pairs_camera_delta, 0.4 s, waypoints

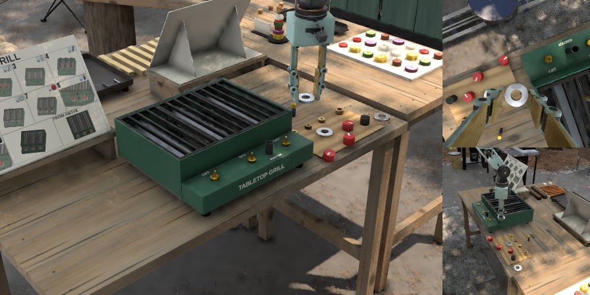R 252 -164 1913, 2 86 52, -98 11 -16, 52. Base. Camera 1043, -2 -86 -51

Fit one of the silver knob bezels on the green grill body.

position x=-47 y=+48 z=-67 rotation rx=-0.6 ry=-6.2 rz=-3.6 grip=-10 | base forward=+0 left=+0 turn_left=+0.0
